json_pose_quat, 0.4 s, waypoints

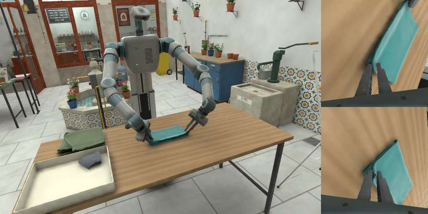R 632 -132 40, -41 38 -83, -61 56 56, 13. L 626 146 40, -39 -41 -82, -56 -60 57, 13. Base. Camera 1693 -371 728, -88 27 -39, 32 94 -7
{"right": {"position": [0.632, -0.132, 0.040], "rotation": [0.117, 0.383, -0.875, -0.271], "gripper": 0.013}, "left": {"position": [0.626, 0.146, 0.040], "rotation": [0.276, 0.889, -0.349, -0.109], "gripper": 0.013}, "base": [0.000, 0.000, 0.000]}

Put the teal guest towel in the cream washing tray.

{"right": {"position": [0.657, -0.155, 0.047], "rotation": [0.068, 0.396, -0.902, -0.159]}, "left": {"position": [0.649, 0.170, 0.047], "rotation": [0.162, 0.916, -0.360, -0.066]}}
